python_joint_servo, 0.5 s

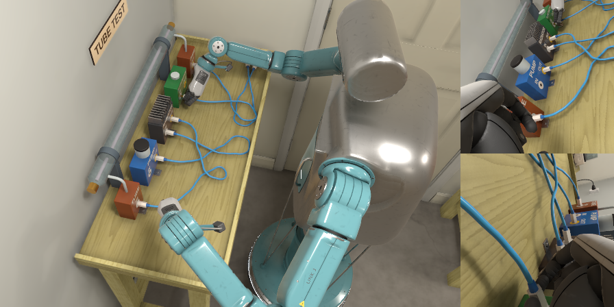R joints 44 25 -23 74 71 -71 -99, 601 -196 31, 53 8 -84, -14 99 0, 3, tips 19 33 106, 19 58 108, 6 45 63. L joints 19 67 4 118 88 -80 -18, 414 342 177, 0 0 -100, -69 72 0, 15, tips 17 -26 107, 17 -69 107, 6 -43 74. Torso joints 329. Base. Camera 195 726 1108, 14 -56 -81, -95 -31 5
right.servo_j([0.775, 0.438, -0.400, 1.283, 1.234, -1.246, -1.722])
right.gripper.move(0.003)
right.move_thumb(0.019, 0.033, 0.106)
right.move_index(0.019, 0.058, 0.108)
right.move_middle(0.006, 0.045, 0.063)
left.servo_j([0.324, 1.163, 0.071, 2.059, 1.542, -1.394, -0.314])
left.gripper.move(0.015)
left.move_thumb(0.017, -0.026, 0.107)
left.move_index(0.017, -0.069, 0.107)
left.move_middle(0.006, -0.043, 0.074)
torso.move(0.329)
base.move(0.000, 0.000, 0.000)

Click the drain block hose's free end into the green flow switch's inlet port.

right.servo_j([0.866, 0.398, -0.412, 1.125, 1.270, -1.274, -1.838])
right.gripper.move(0.000)
right.move_thumb(0.018, 0.041, 0.102)
right.move_index(0.020, 0.050, 0.103)
left.servo_j([0.328, 1.162, 0.067, 2.057, 1.542, -1.394, -0.315])
left.move_thumb(0.017, -0.025, 0.107)
left.move_index(0.017, -0.068, 0.107)
left.move_middle(0.006, -0.044, 0.074)
